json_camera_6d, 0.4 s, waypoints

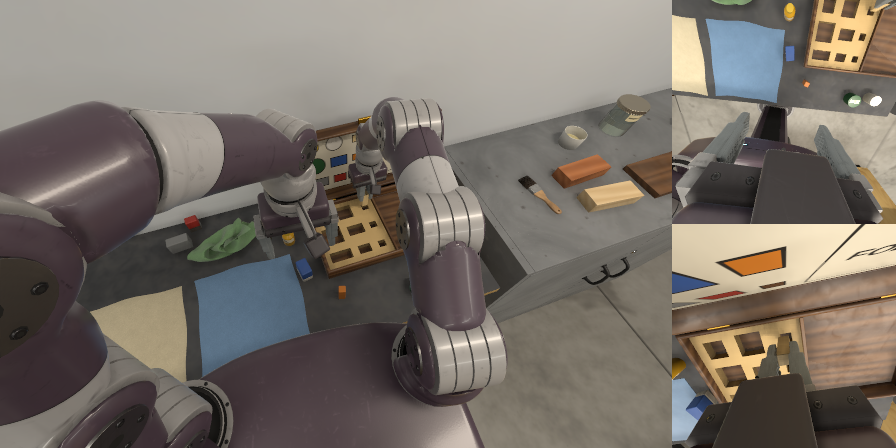R 85 -87 946, 0 53 85, 95 -28 17, 17. L -61 31 548, 0 54 84, 97 -21 13, 94. Base. Head -14 57. Camera 834, 0 -54 -84
{"right": {"position": [0.085, -0.087, 0.946], "rotation": [-0.325, -0.800, 0.504, 0.946, -0.276, 0.171], "gripper": 0.017}, "left": {"position": [-0.061, 0.031, 0.548], "rotation": [-0.247, -0.815, 0.523, 0.969, -0.208, 0.134], "gripper": 0.094}, "base": [0.000, 0.000, 0.000], "head": [-0.250, 1.000]}

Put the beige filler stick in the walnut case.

{"right": {"position": [0.088, -0.083, 0.949], "rotation": [-0.325, -0.800, 0.504, 0.946, -0.276, 0.170], "gripper": 0.013}, "left": {"position": [-0.061, 0.031, 0.548], "rotation": [-0.247, -0.816, 0.523, 0.969, -0.208, 0.134], "gripper": 0.094}, "base": [0.000, 0.000, 0.000], "head": [-0.250, 0.999]}
